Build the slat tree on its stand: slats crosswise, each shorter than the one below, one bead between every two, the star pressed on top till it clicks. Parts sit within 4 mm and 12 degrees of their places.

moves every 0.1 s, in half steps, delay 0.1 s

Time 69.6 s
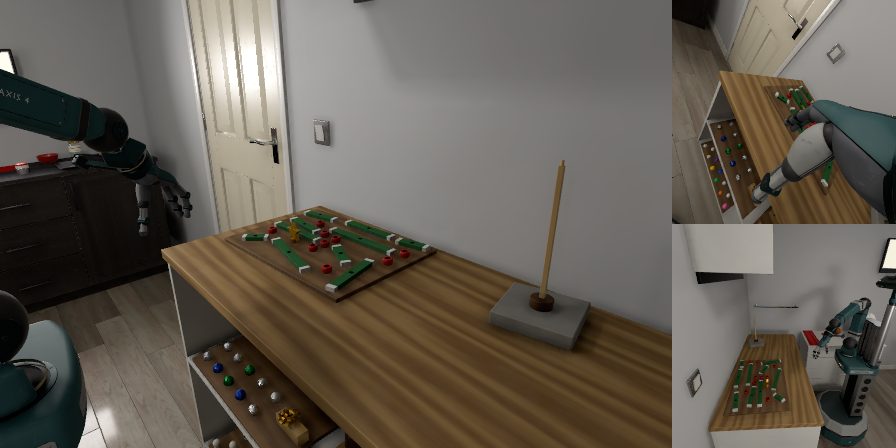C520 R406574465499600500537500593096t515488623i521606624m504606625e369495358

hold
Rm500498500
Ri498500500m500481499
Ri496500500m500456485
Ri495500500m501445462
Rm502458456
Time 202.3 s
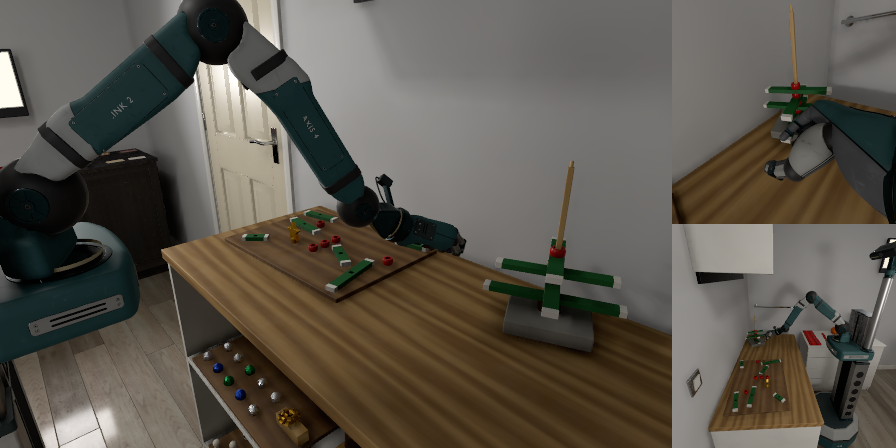C520 R546592454536566566588499453024t515520624i515574626m506543574e455485418

R396538566506486498500
R396538564508486500500
R398540564508484500500
R401538562506484498500
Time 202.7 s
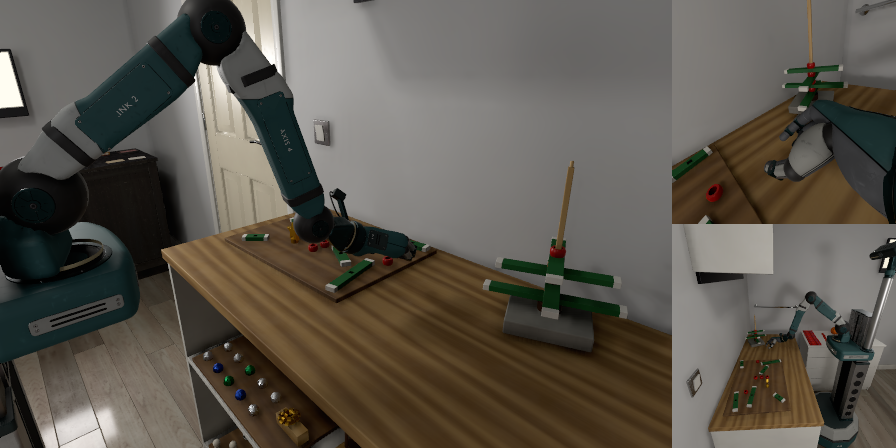C520 R524600467529562572593500462024t515520624i515574626m506543574e454487426

R405536558506484498500
R425528546506486500500
R446520533504490500500
R473510520
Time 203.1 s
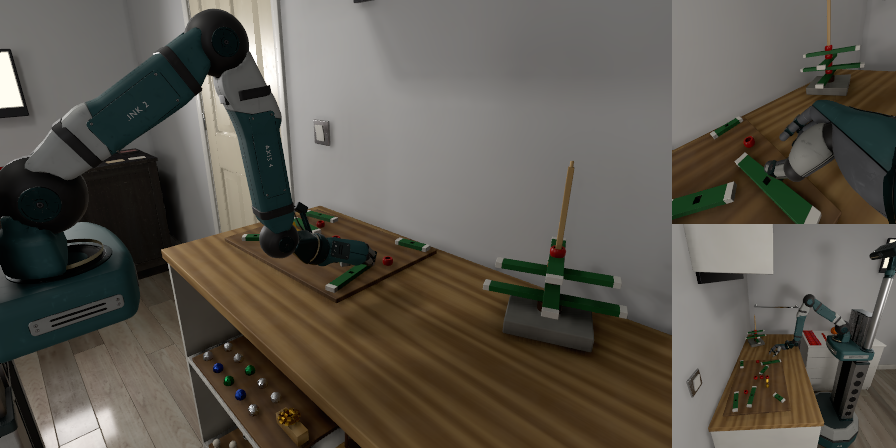C520 R506606477522559577596500472024t515520624i515574626m506543574e453491435

R488504509
hold
hold
hold
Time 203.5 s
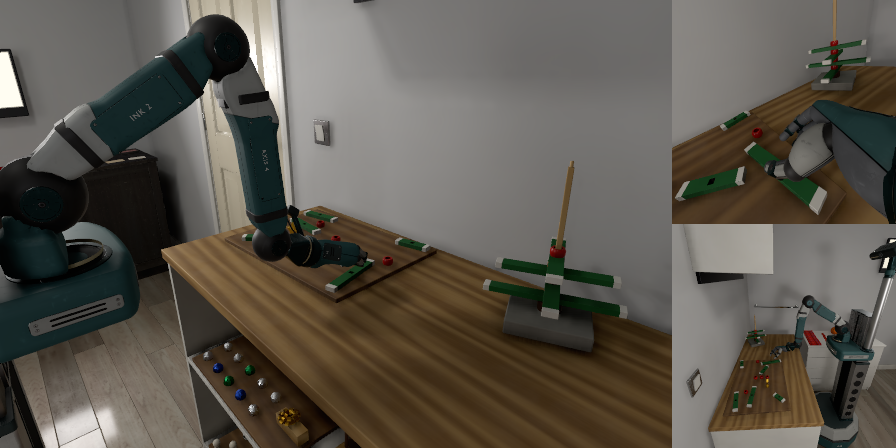C520 R504607478521559578597500474024t515520624i515574626m506543574e453492435

hold
R502498502500500500500
hold
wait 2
R500514508500498500500
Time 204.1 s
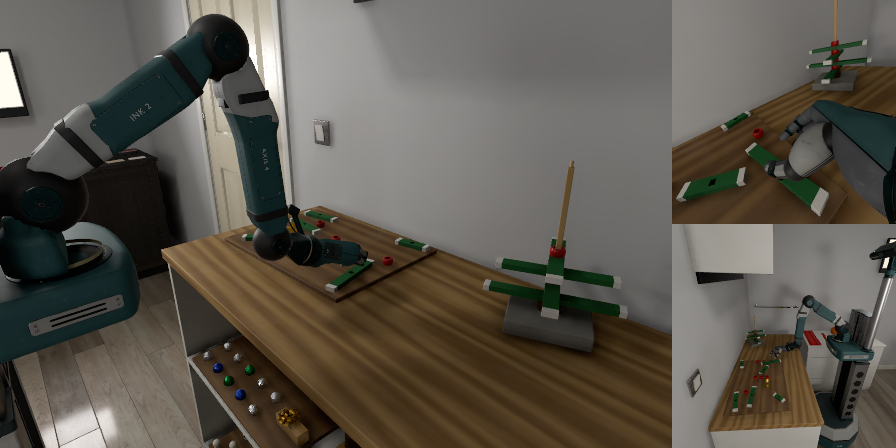C520 R504607479521559578597500474024t515520624i515574626m506543574e452492435

R503526518
R505536524500496500500
R505540522
R503536512500498500500
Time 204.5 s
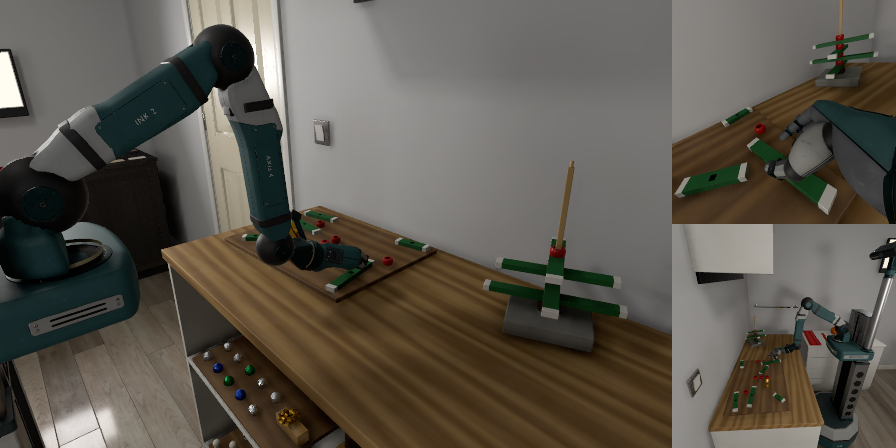C520 R505613483519559579597500476024t515520624i515574626m506543574e455498439

R502528504
R500516500
R500508500t500506500i500493500
Rt500512500i500487500
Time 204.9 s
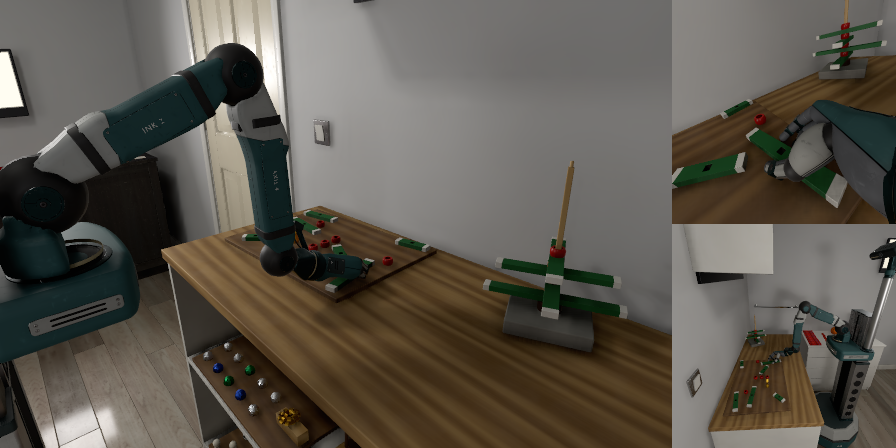C520 R505618484519559579597500477023t515520624i515574626m506543574e457502440

R500502498t500512500
Rt500504499i500496499
Rt500508497i501492496m500500497
Rt501513496i502486495
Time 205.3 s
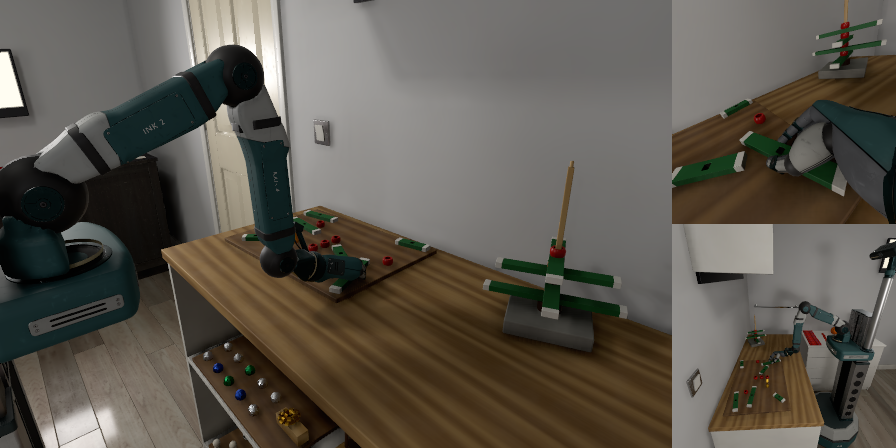C520 R505618483519559579597500476013t515527625i515566626m506543574e457503440

Rt501514496m500500497
R500498500t501514496i502487496m500500497
R500484500t501515496i502487496m500500497
R504468500m500500497
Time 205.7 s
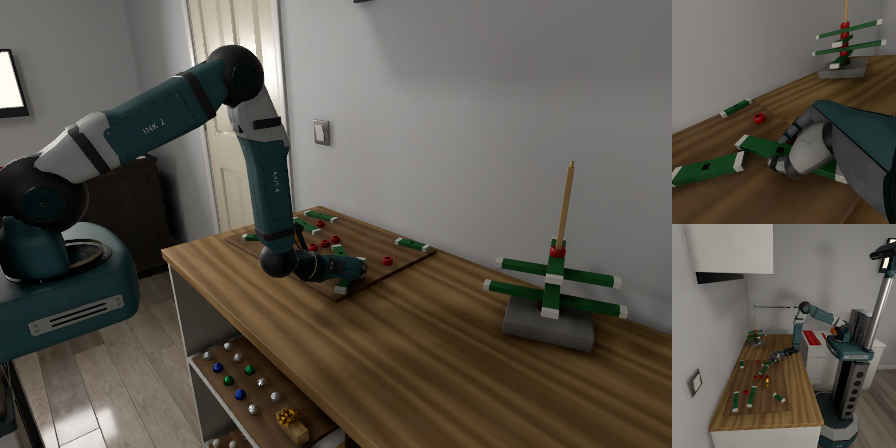C520 R505618483519559579597500476010t515528624i516564625m506544570e456501440

R516460491500504500500m500500497
R529464482500506500500
R552474469500510500500m500500497
R574486458500514500500
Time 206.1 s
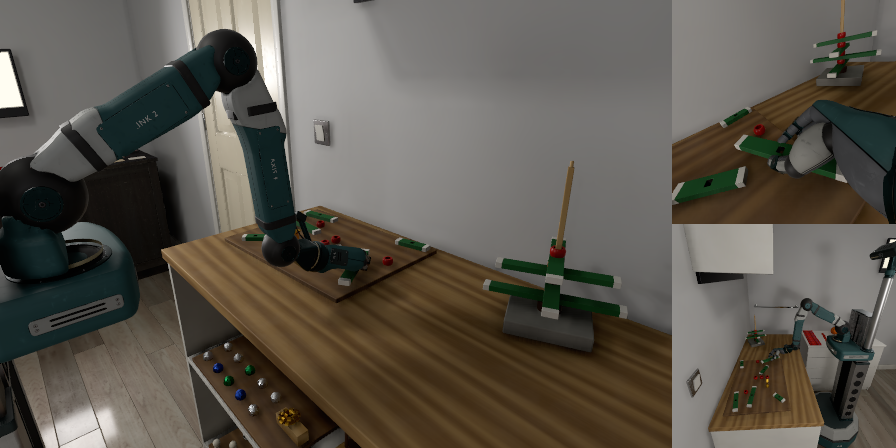C520 R510610481522559578596500473010t515528624i516564625m506544567e455495436

R589502449500518500500m500500497
R595516444500518500500
R591524445500516500500
R581528447500514500500t502514496m500501499
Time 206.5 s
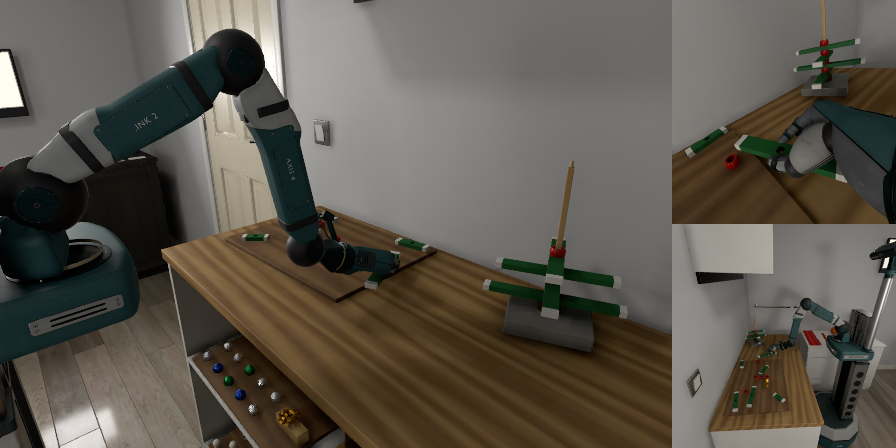C520 R529611471531558575592500462010t515528624i516564625m506544564e462500429

R562530458500512500500
R540532472
R521532485500504498500
R508530492498500500500
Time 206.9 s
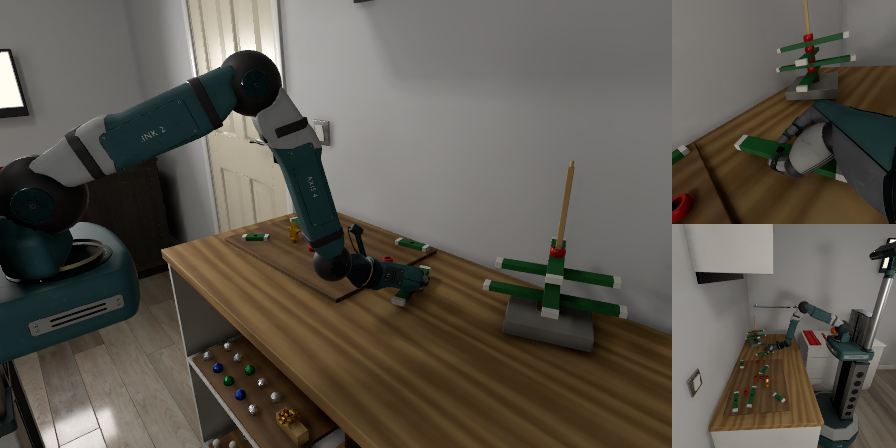C520 R540618464536559573590500456011t515528624i516564625m506545563e467508426

R502516496492498502500
R502502498482492507500
R504496502471486514500
R504494504461478516500
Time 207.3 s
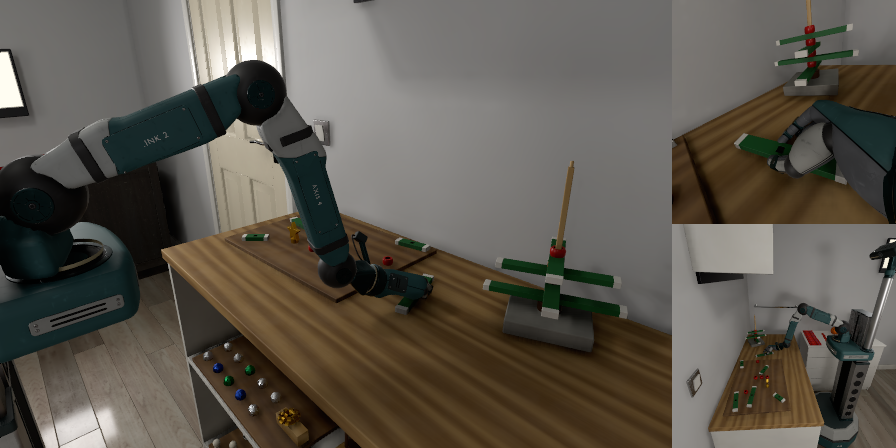C520 R541621464531566568591500459011t516528624i516564625m506545563e466506426

R504494506455472517500
R504494506455468515500
R504496506457464511500
R504496506458462506500
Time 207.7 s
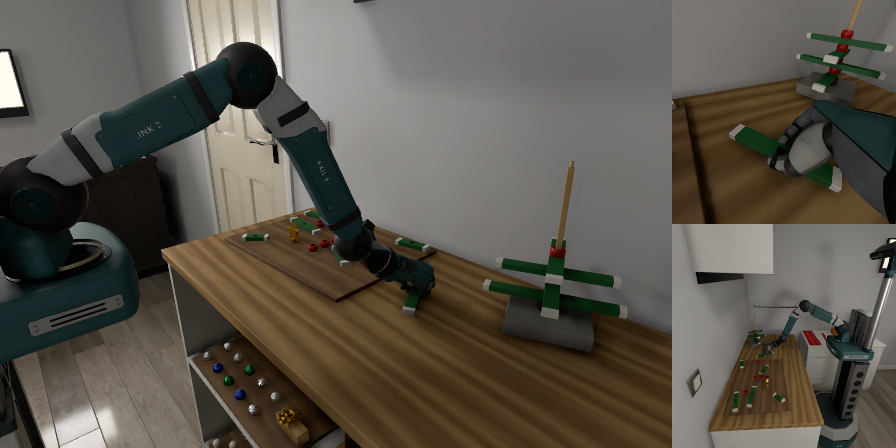C520 R541621464510587548598500479010t517529624i516564625m506545563e464501425

R504496506460460504500
R502498508462458500500
R502498508464454498500
R500498508464454494500
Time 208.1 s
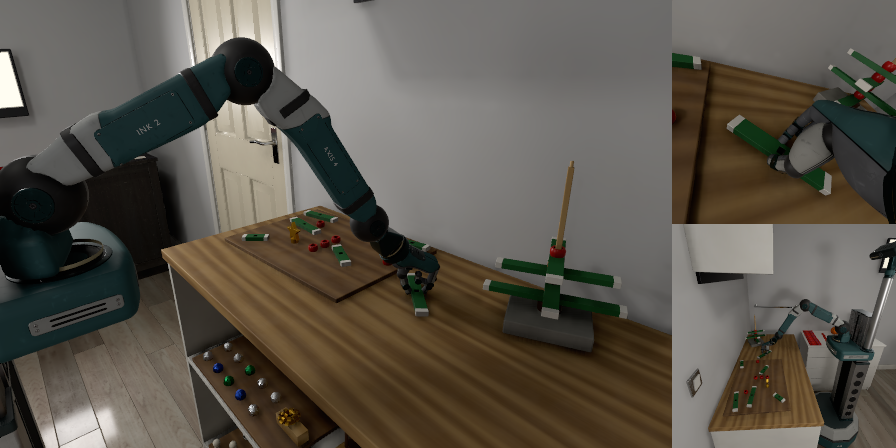C520 R541621464498598522599499510010t516529624i516564625m506545563e463501426

R498500506467454492500
R498500506469454490500
R498500506469454488500
R496500506471454484500
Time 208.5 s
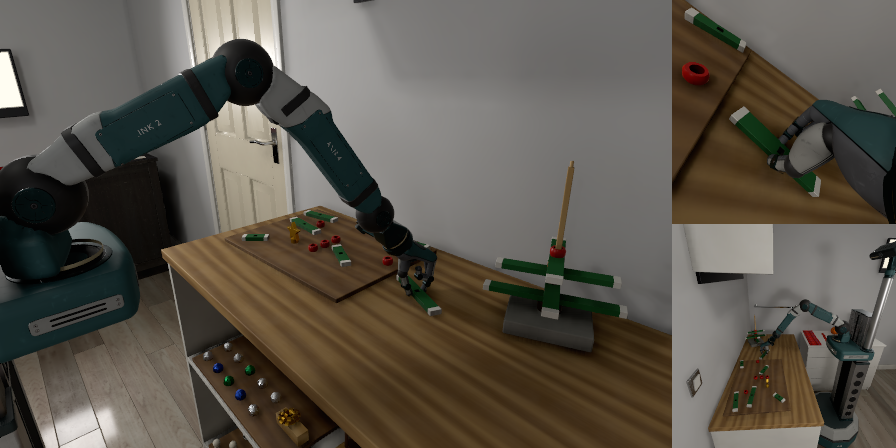C520 R541621465502600497590500543010t516529624i516564625m506545563e463501428

R494500506473454480500
R494502504473454478500
R494502502473456476500
R494504502474458473500
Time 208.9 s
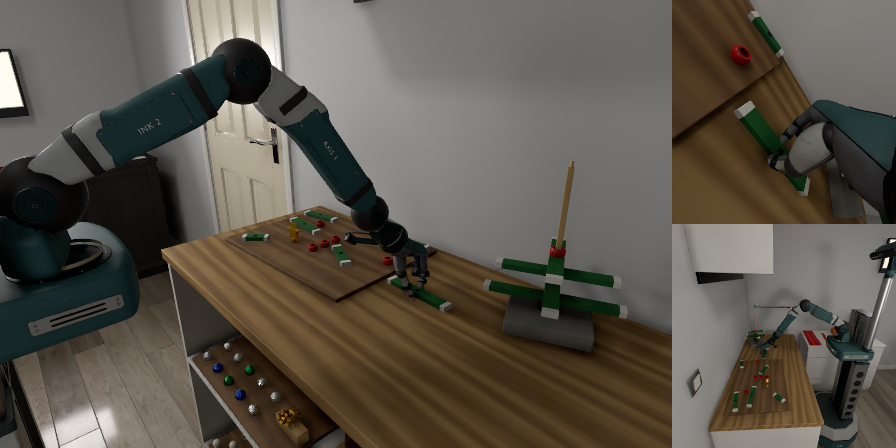C520 R541621465521596480570499571010t516529624i516564625m506545563e462501430

R492504502476460469500
R492506500476462465500
R492506500478464461500
R492506498480468457500
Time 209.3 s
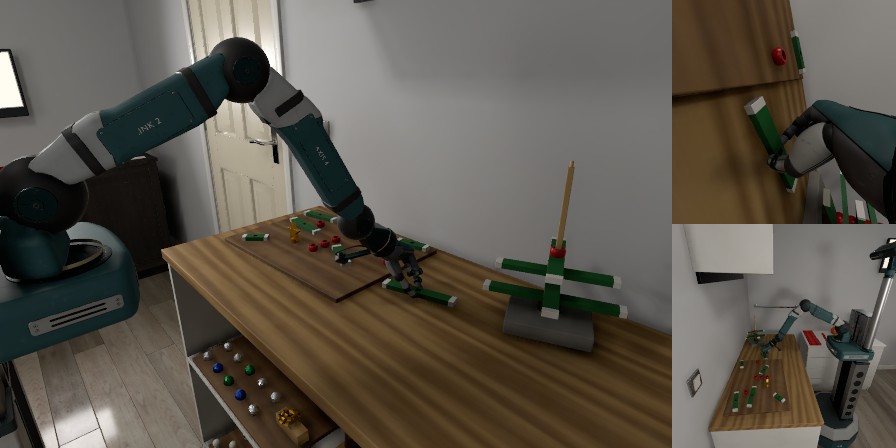C520 R541621465550583474547500588010t516529624i516564625m506545563e461501431

R492508498481472455500
R494508498483476455500
R496506498488484465500
R496502498493490474500
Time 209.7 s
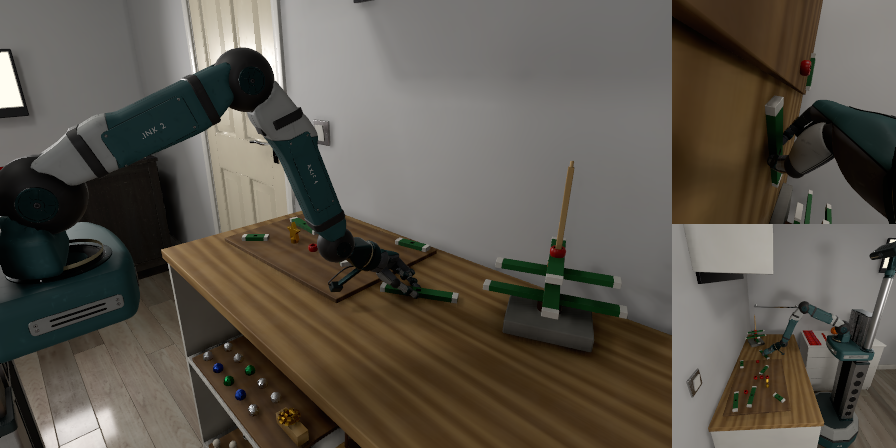C520 R540621465577559477528500596010t516529624i516564625m506545563e463506433

R498488500497494486500
R498470502
R489458515500496500500
R478456531500494500500
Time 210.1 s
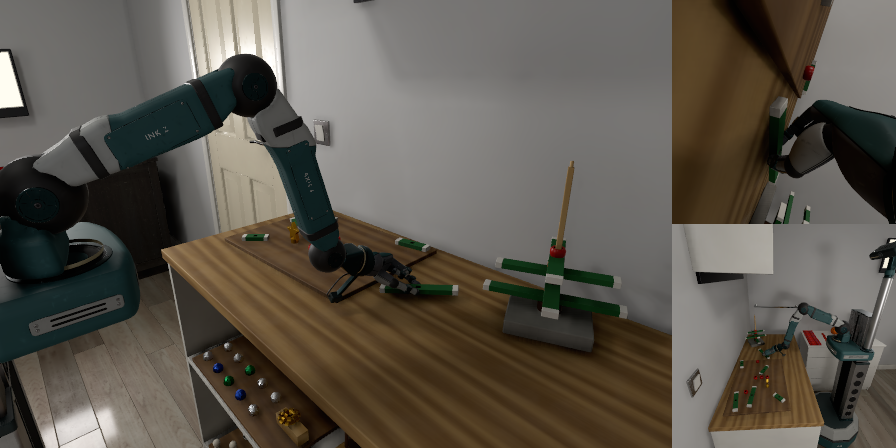C520 R539617466583552479525500597010t516529624i516564625m506545563e461503434

R463452552500488502500
R450448569500486502500
R441444582500482502500
R437444588500482504500
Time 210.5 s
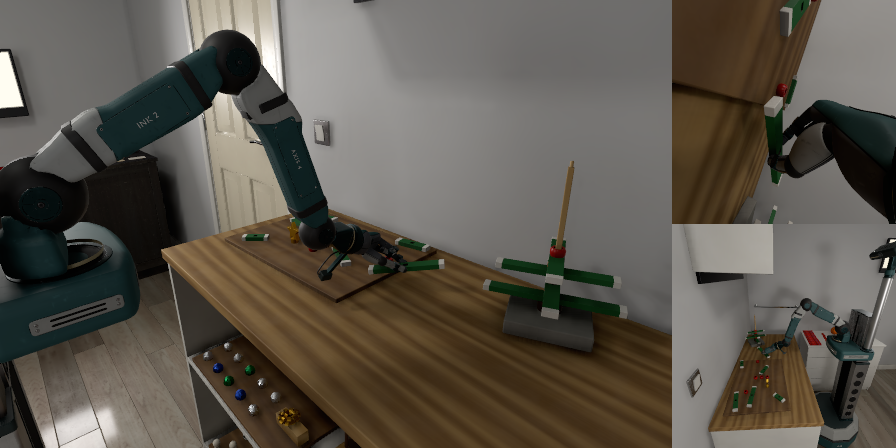C520 R531607478584553487516500599010t516529624i516564625m506545563e452493438

R435444590500482504500
R433444590500482504500
R433444590500482504500
R433444590500482504500t500513496
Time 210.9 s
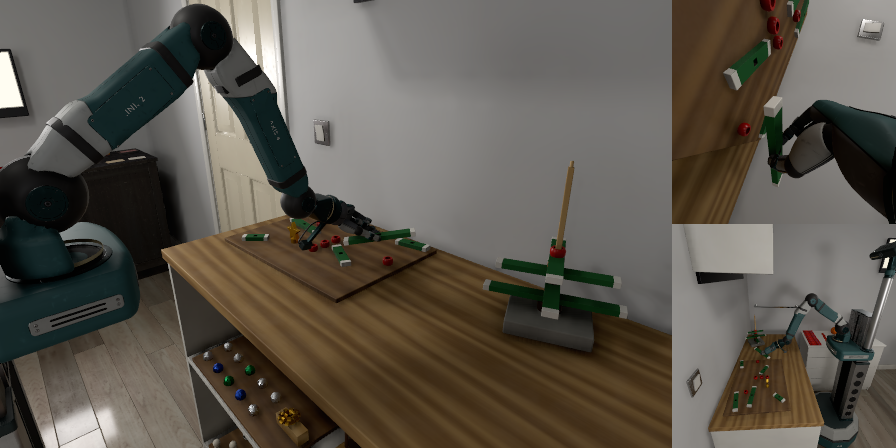C520 R517595497584555498502500600010t516529624i516564625m506545563e441484441

R433444592500480502500
R433444592500480502500
R433444592500482504500
R433446590500482504500
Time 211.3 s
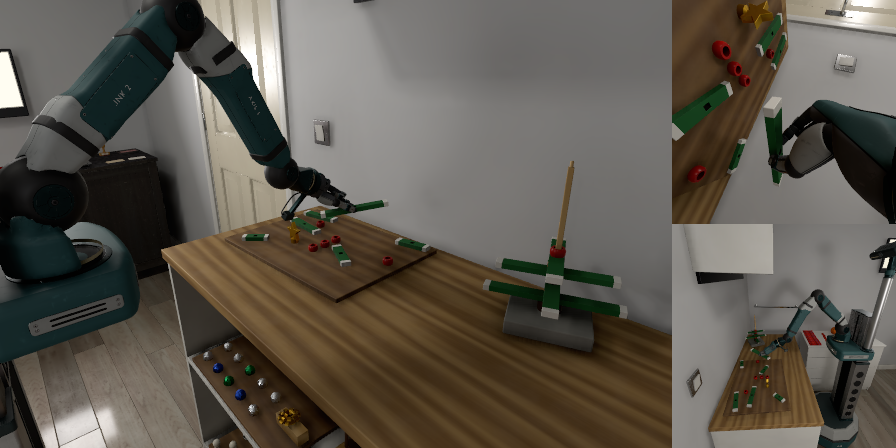C520 R503583516582556510488500599010t515529623i516564625m506545563e430478443

R433444590500482504500
R433444592500482504500
R433444592500482502500
R433444592500484502500
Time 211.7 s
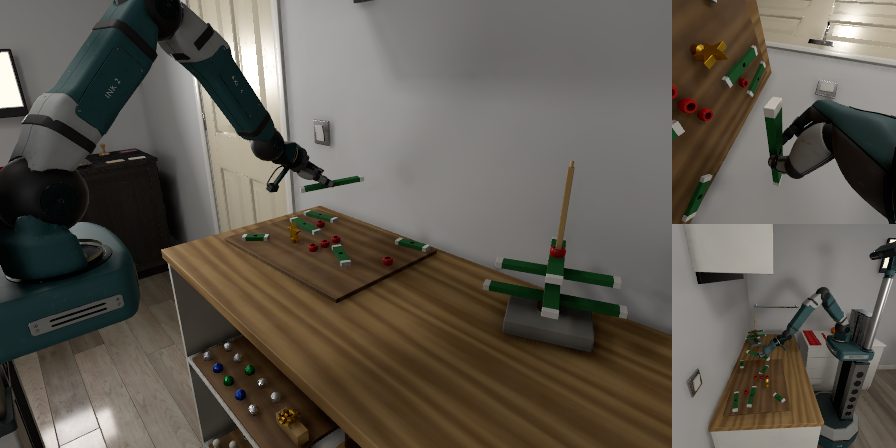C520 R489571535579558520475500597010t514529623i516564625m506545563e422475445

R433446588500484504500
R437448584500486504500
R450460567500488502500
R465472546500492502500
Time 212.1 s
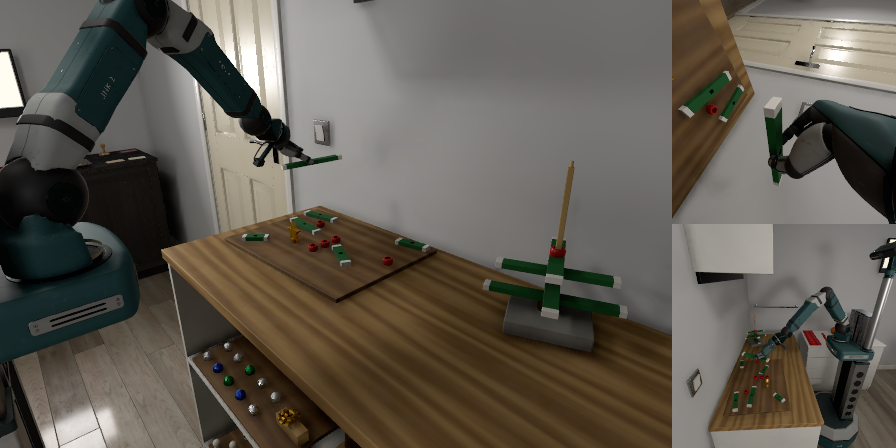C520 R476560553575560528465500594010t514529623i516564625m506545563e417475448

R481486523
R490494509500498500500
hold
Rt502514496
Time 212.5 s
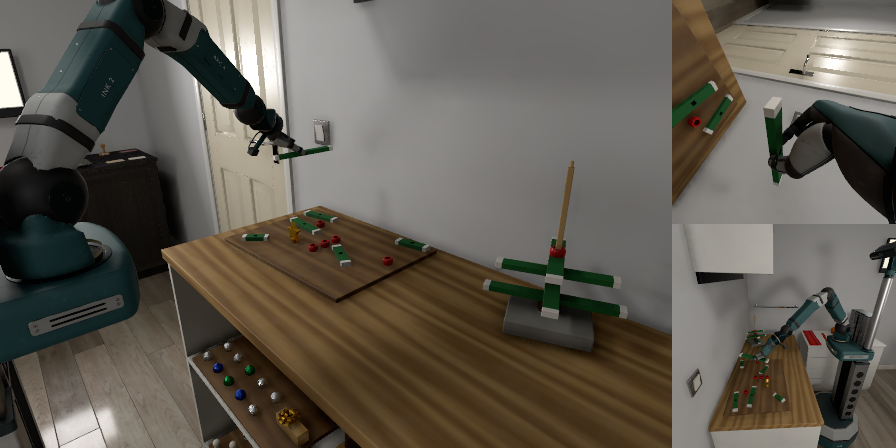C520 R472557558574560530463500593010t514529623i516564625m506545563e416475449

hold
hold
R502500498
hold
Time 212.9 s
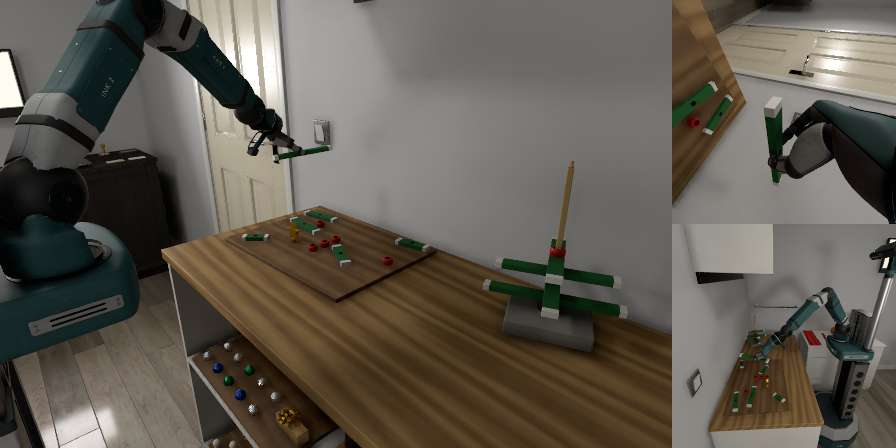C520 R472557558574560530462500593010t515529624i516564625m506545563e416475449

R500500498
hold
hold
hold
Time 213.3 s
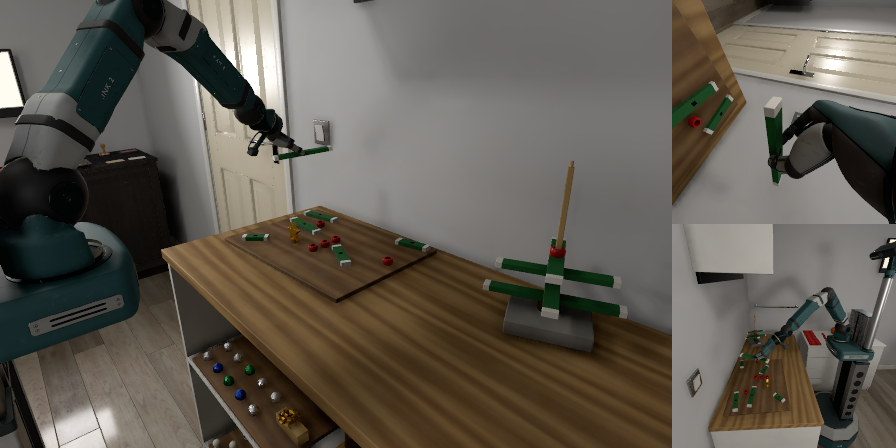C520 R472557558574560530463500593010t515529624i516564625m506545563e416475449

R502500498 B498500496
B493500484
B486500467
R502498498 B479501450
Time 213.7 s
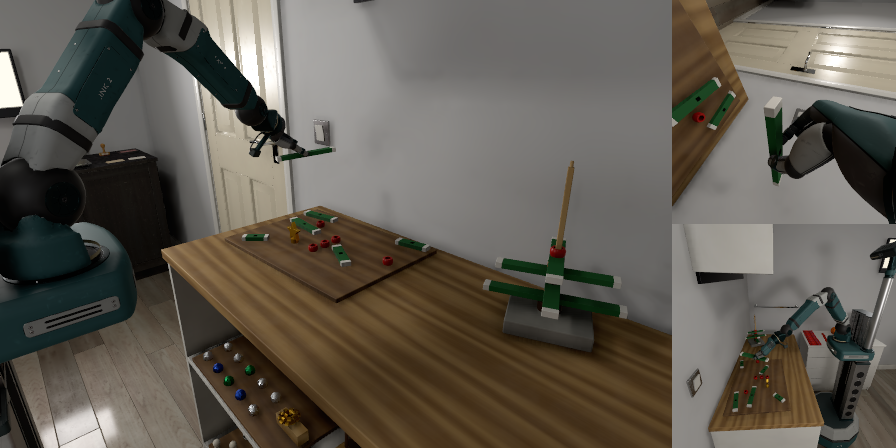C520 R478558551575560526467500594010t515529624i516564625m506545563e416475445

R502498498 B474501439
R502498498 B472502434
R500498498 B472502433
B474502439
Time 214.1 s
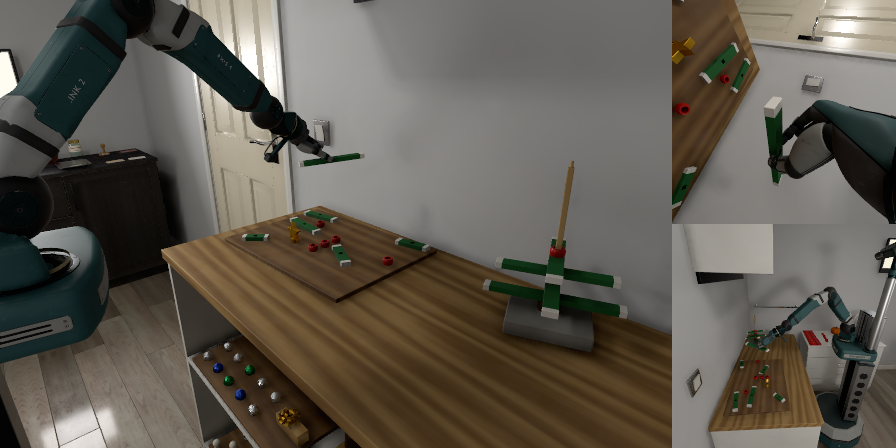C520 R498557523579560511486500599010t515529624i516564625m506545563e417475431

B479501451
R498500502500500500500 B485501466
B492500482
R500502502 B504500489
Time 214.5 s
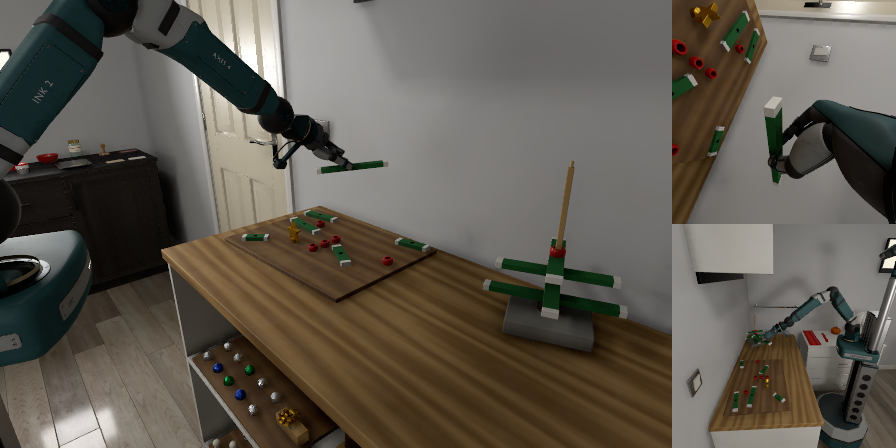C520 R506557506580560503497500600010t515529624i516564625m506545563e415475423

B520500480
B536499464
R510504499 B545498452
R506502498 B547498452
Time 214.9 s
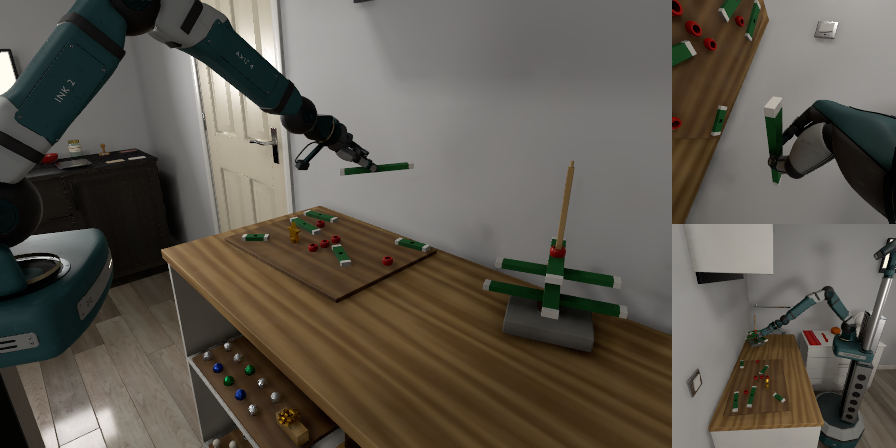C520 R530558495580560495506500600010t515529624i516564625m506545563e432475421

B539499461
B524500475
R494496500
R492494500t503515496
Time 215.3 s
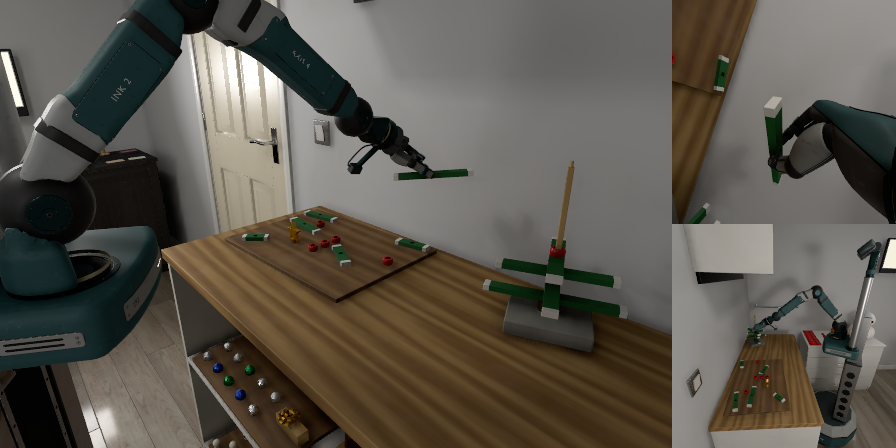C520 R550558484579561489514500599010t515529624i516564625m506545563e446475419

hold
hold
hold
R498498500
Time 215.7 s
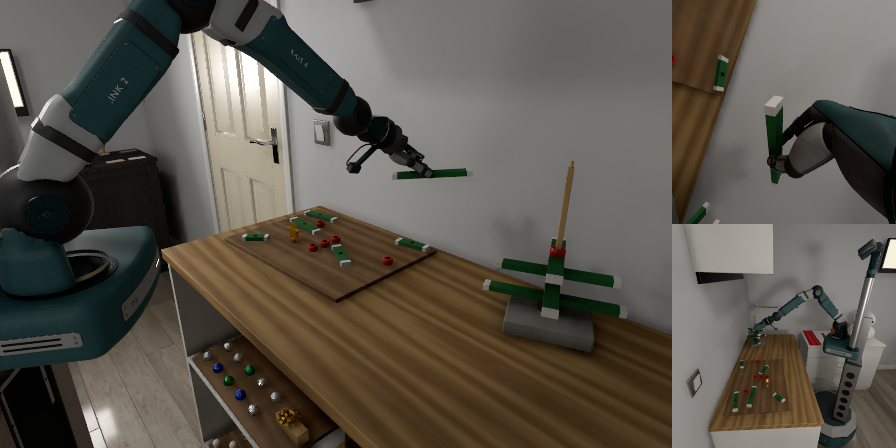C520 R549558485579560489514500599010t516529624i516564625m506545563e446475419

hold
hold
hold
hold
R511486487500502500500
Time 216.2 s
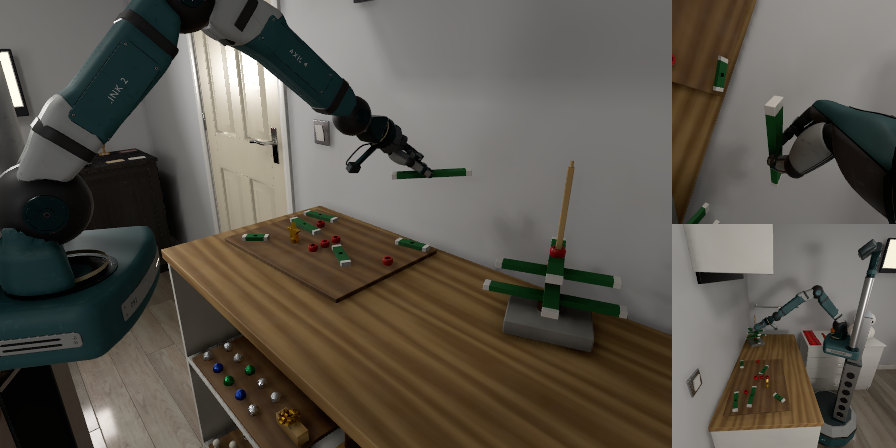C520 R549557485579560489514500599010t516529624i516564625m506545563e445475419

R526472472500506500500
R547456451500510502500
R562446434498514502500
R572442424498516502500t500514496
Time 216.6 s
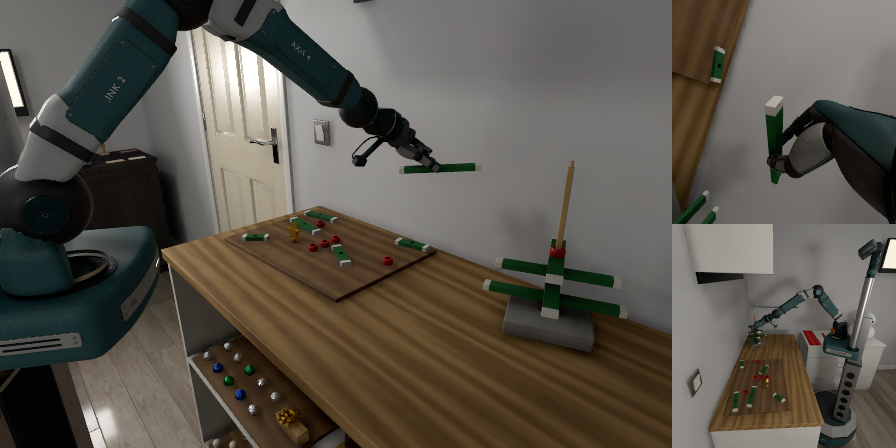C520 R556550478578561484519501598010t516529624i516564625m506545563e446474415

R577446417498518502500
R581452415500518500500
R583458413500518500500
R585466409498518502500
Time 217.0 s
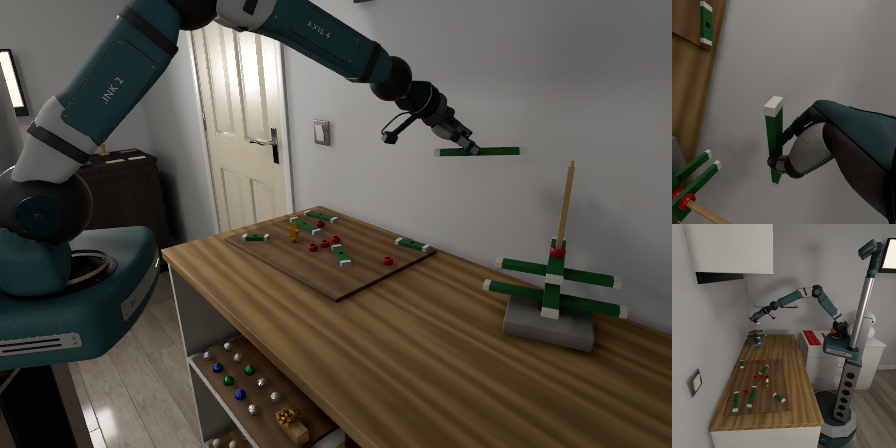C520 R572540461574562474531502595010t516529624i516564625m506545563e452476410

R587476407498518502500
R585484409498516500500
R579492415498514500500
R562498432500512500500
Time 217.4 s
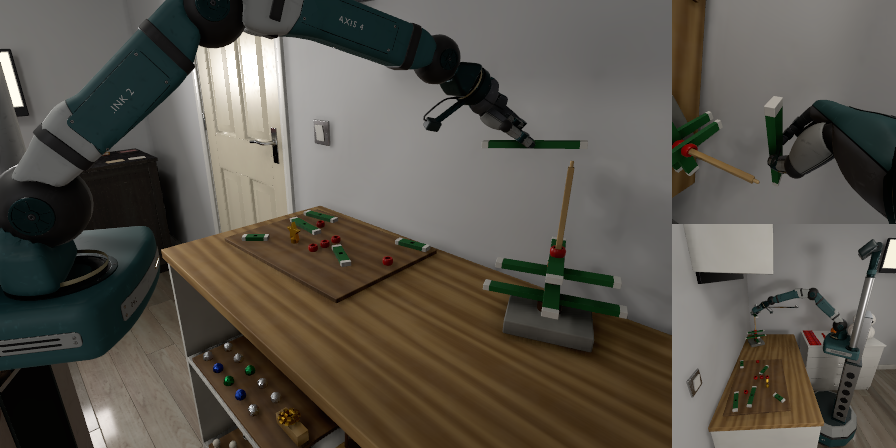C520 R590535442570563465543503590010t515529624i516564625m506545563e462484406

R543502451500508500500
R523502475
R508500492
hold
